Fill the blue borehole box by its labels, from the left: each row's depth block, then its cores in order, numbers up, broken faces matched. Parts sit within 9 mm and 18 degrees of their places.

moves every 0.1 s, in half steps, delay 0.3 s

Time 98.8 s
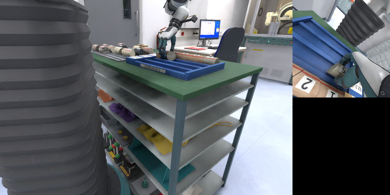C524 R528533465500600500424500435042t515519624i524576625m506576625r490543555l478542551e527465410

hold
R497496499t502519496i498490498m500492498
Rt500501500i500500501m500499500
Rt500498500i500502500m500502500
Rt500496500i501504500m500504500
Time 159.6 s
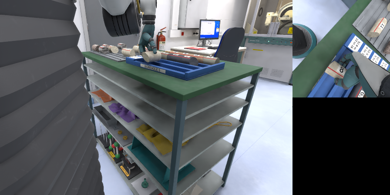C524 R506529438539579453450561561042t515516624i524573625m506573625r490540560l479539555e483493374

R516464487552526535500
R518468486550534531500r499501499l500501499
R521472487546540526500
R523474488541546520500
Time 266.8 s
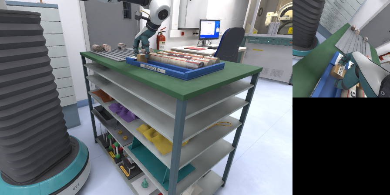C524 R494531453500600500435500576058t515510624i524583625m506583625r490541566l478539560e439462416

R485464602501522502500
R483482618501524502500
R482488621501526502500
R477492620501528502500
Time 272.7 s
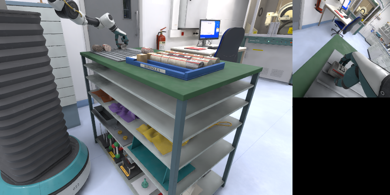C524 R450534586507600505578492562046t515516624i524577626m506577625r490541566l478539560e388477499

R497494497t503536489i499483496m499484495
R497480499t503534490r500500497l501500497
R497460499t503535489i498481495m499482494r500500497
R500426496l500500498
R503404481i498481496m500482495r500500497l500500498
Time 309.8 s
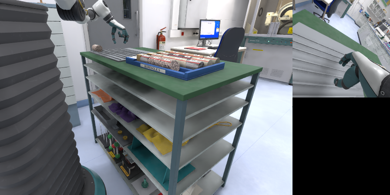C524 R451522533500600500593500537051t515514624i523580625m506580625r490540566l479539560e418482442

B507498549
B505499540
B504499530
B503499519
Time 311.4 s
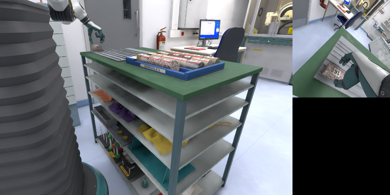C524 R409525553500600500580500560055t515512624i523582625m506582625r490540566l479539560e400482457

R499520498
R498512496
R498504496
hold
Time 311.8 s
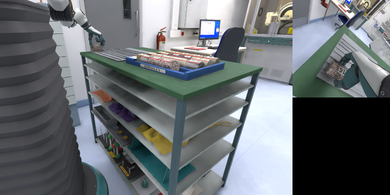C524 R408533553500600500579500561056t515511624i523582625m506582625r490540566l479539560e400481458

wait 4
R499494498
hold
hold
hold
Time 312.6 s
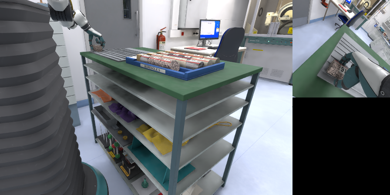C524 R408535553500600500579500561056t515511624i523582625m506582625r490540566l479539560e400482457

Rt500506500i500495500m500495500
hold
Ri500495500m500495500
Rt500499500i500495500m500495500
Rt500499500i500495500m500495500
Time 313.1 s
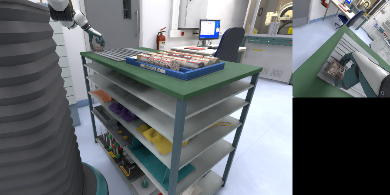C524 R408534553500600500579500561051t515514624i523580625m506580625r490540566l479539560e400482458

Rt500506499i500498499m500497499
Rt502522496i499493499m500493498r500501498l500500498
Rt503535491i499487497m500487495r500500497
R498492496t503536490i499484497m500485495r500500497l501500497
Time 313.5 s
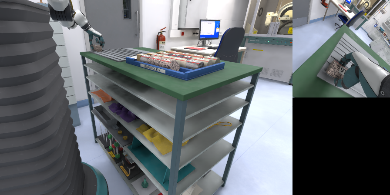C524 R408534553500600500579500561046t515514625i524575626m506575626r490540566l479539560e400482458

R499478498t503536489i498481496m499482494r500500497
R499458498r500500497l501501497
R506426498500496500500r500500497
R512408493499486503500r500500497l500500498
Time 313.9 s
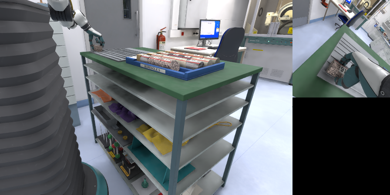C524 R408534553500600500579500561042t515518624i524575625m507575625r490540563l479539557e400482457

R533408486498466505500r500501497l500500498
R551430476496444506500
R565456468497428503500
R561472465501420502500r500501498l500501499
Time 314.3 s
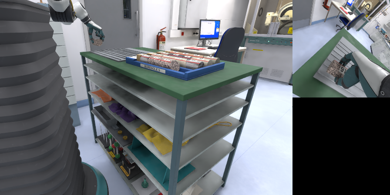C524 R410522553499600499576501565042t515518624i523575625m506575625r490540559l479540554e401483457

R552484463502418499500
R539488459504418498500
R531494454505416496500r499501499l500501499
R525498452503416497500
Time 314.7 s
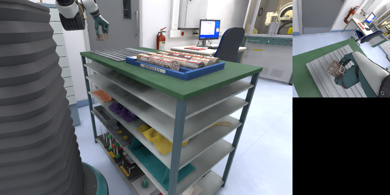C524 R421515547497600497538504593042t515518624i523575625m506575625r490541557l479540552e414491451

R519500448502418499500
R517500443500418500500
R514502435498418501500
R514502431498416501500
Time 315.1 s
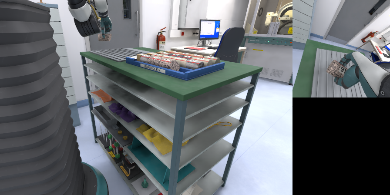C524 R428515539501600499483502599042t515518624i523575625m506575625r490542556l478542551e434496443

R518500425496416502500
R523496421496418502500
R530494418496418502500t502535488r500501500
R536494415496418502500
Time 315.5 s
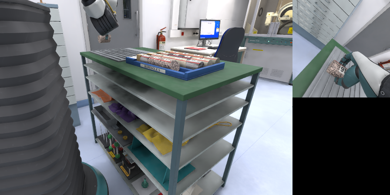C524 R431516527502600499434502575042t515518624i523575625m506575625r489542556l478542551e454493437

R546494413498418501500
R554494412498418501500
R563496412500418500500
R569498412500416500500
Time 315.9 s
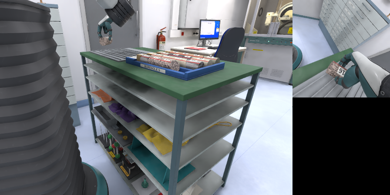C524 R437516511503600499404503529039t515520624i523574625m506574625r490543556l478542551e472484432

R575502410500418500500
R576504409500420500500
R569502416498428501500
R560500427496436502500
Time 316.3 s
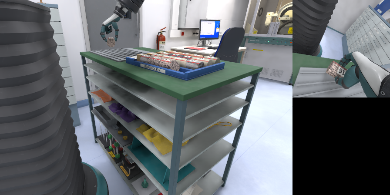C524 R449517495503600501403503475039t515520624i523574625m506574625r490543556l478542551e485472427

R543498447494454502500
R528496464494470502500
R514496481496486502500t501533489
hold
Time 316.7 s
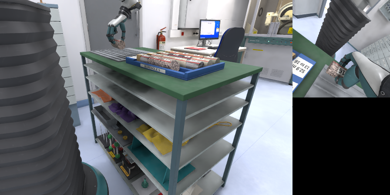C524 R461518480501600502425502434039t515520624i523574625m506574625r490543556l478542551e494459422

hold
hold
hold
hold
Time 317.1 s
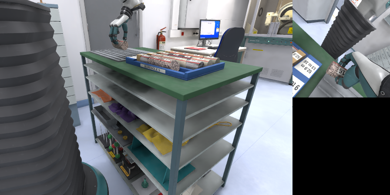C524 R464518476500600500432500427039t514520624i523574625m506574625r490543556l478542551e495455421

R498496501
hold
hold
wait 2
Rt504533489 B498499499
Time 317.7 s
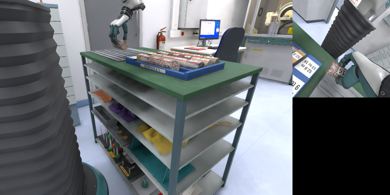C524 R464518476500600500431500427039t514520624i523574625m506574625r490543556l478542551e495456421

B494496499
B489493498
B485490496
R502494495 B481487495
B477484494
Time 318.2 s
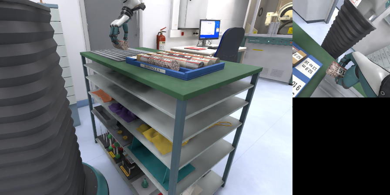C524 R465518476500600500431500427039t514520624i523574625m506574625r490543556l478542551e496456420

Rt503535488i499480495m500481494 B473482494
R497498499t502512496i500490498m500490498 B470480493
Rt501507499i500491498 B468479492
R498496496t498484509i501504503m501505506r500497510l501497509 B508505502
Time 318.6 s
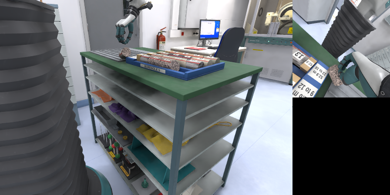C524 R475518467500600500430500428000t517548615i522558622m505559620r490543556l478542551e503456413

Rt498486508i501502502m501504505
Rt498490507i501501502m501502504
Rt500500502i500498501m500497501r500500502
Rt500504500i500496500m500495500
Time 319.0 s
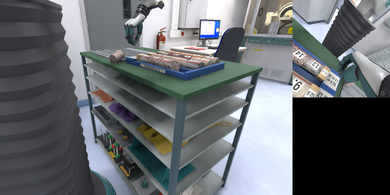C524 R485518457498600502430500428000t516544621i523559624m506557623r490541562l479539556e511456404

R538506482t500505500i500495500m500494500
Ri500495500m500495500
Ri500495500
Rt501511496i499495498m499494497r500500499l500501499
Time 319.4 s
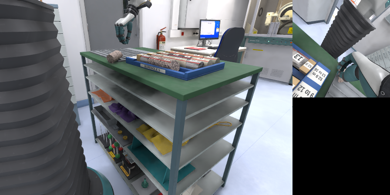C524 R474517467501600499430500429000t515540624i524557625m506554625r490540566l479539560e507457409

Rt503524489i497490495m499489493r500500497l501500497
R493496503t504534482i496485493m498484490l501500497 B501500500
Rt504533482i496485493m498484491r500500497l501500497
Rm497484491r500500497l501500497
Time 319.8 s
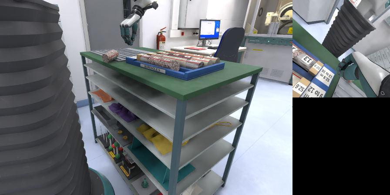C524 R479518464500600500430500429000t515544624i524552625m506551625r490540565l479539559e508456409

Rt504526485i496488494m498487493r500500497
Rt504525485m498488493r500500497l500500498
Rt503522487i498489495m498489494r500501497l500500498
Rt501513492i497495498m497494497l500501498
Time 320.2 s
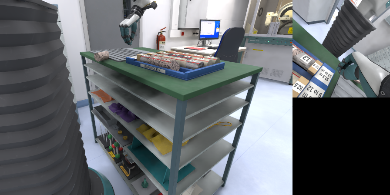C524 R479518465500600500430500429000t515548623i523552625m506549625r490540561l479539555e508455409

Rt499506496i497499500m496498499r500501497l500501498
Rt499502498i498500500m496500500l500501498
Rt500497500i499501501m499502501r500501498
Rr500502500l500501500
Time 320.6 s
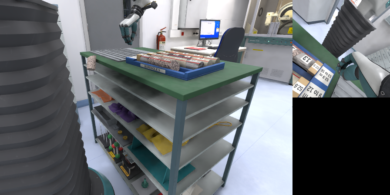C524 R479518464500600500430500429000t517548622i526552625m506549625r490541558l479540553e508455409

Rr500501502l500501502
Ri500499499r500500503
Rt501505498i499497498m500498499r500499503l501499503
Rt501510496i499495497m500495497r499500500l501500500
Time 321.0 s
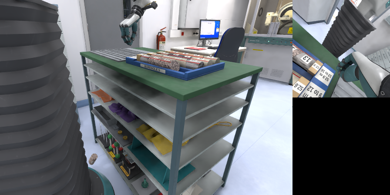C524 R479518464500600500430500429000t516545622i525554626m504550625r490542556l478541551e508455409

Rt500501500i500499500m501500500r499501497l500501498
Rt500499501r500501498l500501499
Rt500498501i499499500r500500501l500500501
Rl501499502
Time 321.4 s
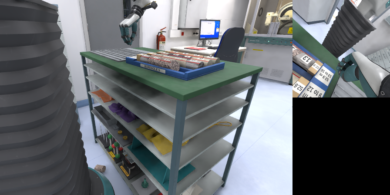C524 R479518464500600500430500429000t516547621i525553625m504549624r490542559l479541553e508455409

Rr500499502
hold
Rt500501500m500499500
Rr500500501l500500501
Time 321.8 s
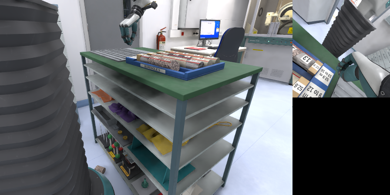C524 R479518464500600500430500429000t516545622i525554626m505550625r490542559l478541554e508455409

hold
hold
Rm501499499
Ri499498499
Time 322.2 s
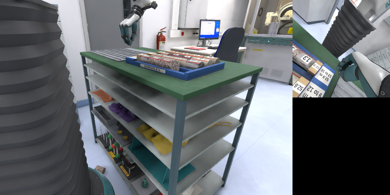C524 R479518464500600500430500429000t516546622i525554626m505550626r490541560l479540555e508455409

B500500503
B502500512
B504499527
B506499542
B508499555
B510499564
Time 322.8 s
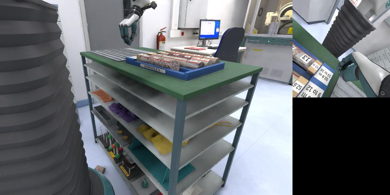C524 R478518465500600500431500428000t516546622i525554626m506550625r490541560l478540555e508455411

B511499571
B511499575
B511499574
B510499570
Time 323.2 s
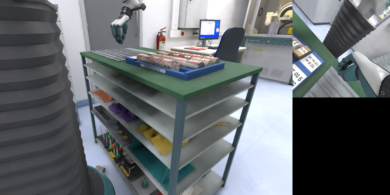C524 R463518481500600500442500418000t516546622i525554626m506550625r490541560l478540555e500455431

Rm499500500 B509499562
B508499552
B506499539
B503500525
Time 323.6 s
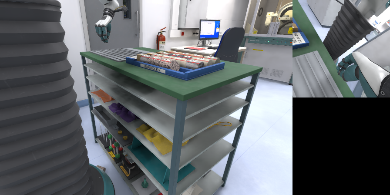C524 R437518499500600500461500408000t516546622i525554626m506550625r490541560l478540555e485455458

hold
Rm501499500
hold
hold
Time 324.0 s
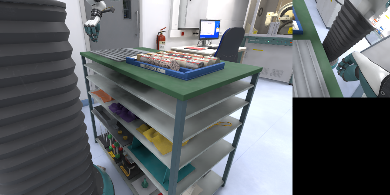C524 R421518507500600500473500404000t516546622i525554625m505550625r490541561l478540555e473455472

Rm500499499
hold
hold
hold
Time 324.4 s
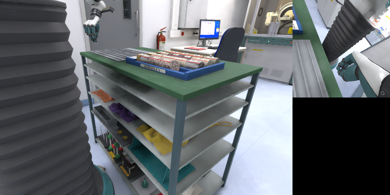C524 R421518506500600500473500404000t516546622i525554625m506550626r490541561l478540555e473455472

hold
R487502499502500504500t500499500m499500500
R471508499501500508500t499489502i500506501m500509502r500499501l501499501
R447516499500500515500t499473503i501520502m501520502r500500502l501499503
R429522497500498520500t500467501i500524500m501528500r500500502l501498503
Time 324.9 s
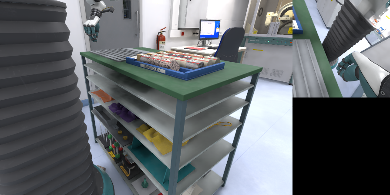C524 R421518506500600500473500404000t516546622i525554625m506550625r490541561l478540555e473455472

R414530497499498522500t500474500i500522499r500500502
R405536497501500523500i499513499m500515499r500500502l500500502
R403542498500502520500m500508499r500500502
R408550498500504515500t500499500r500500502
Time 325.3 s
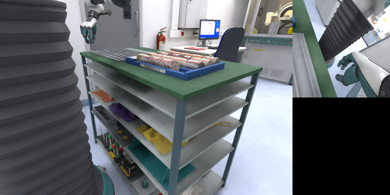C524 R412521506491600500473498404033t516522625i525571627m506570627r490541562l479539557e469465470

R415562499499508509500t499501500i499501499m500501499
R424572500499512503500r500499501
R434582502497516493500
R442588503494520485500
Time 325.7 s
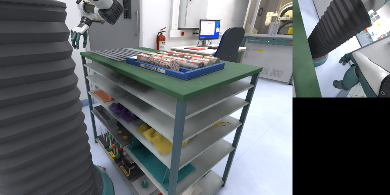C524 R394529506478598499473493404061t516508624i524584626m506585625r490541565l479539559e453483467

R449592502492522477500
R452592501492524471500
R453590496493522464500
R456586493494518459500
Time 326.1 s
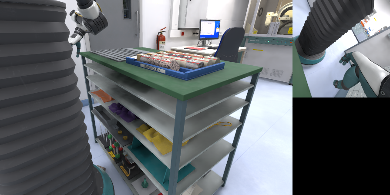C524 R381545506481598498464491407060t515509624i524584625m506584625r490540566l479539559e433495463

R461586484498512460500
R468590475504506464500
R486594467512498473500
R503596462516492482500
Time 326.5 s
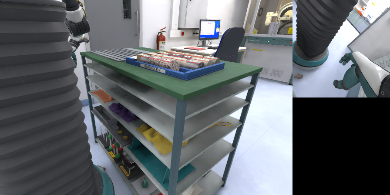C524 R373563506502600494450496414060t515510624i524584625m506584625r490540566l479539559e411497462

R522596460520488491500
R530592459521484498500
R538590456520484502500
R541586454519482503500
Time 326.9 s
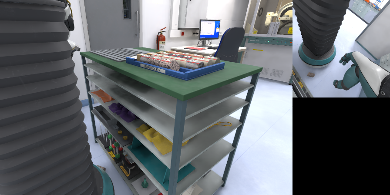C524 R370582501521598499450510414060t515510624i524584625m506584625r490540566l479539559e395494461

R547584452519482505500
R551582450519480505500
R553578447518480506500
R555572446518480506500
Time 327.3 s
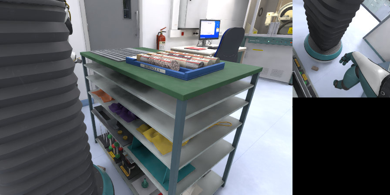C524 R376600493521597513459521411060t515510624i524584625m506584625r490540566l479539559e396499454

R554562449518480506500
R549552453515482505500
R537536465512486503500
R526524474507490501500
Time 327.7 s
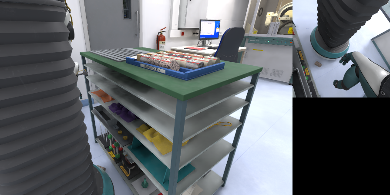C524 R386615484515595527470530410060t515510624i524584625m506584625r490540566l479539559e401504445

R513512486
R504504494503498501500
hold
R499496498500500500500
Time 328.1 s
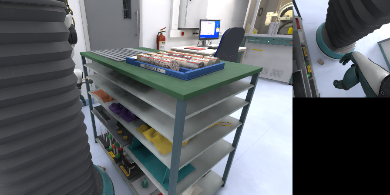C524 R394624477509593536478537410060t515510624i524584625m506584625r490540566l479539559e407507438

hold
hold
R500498500
R500504500e499506503
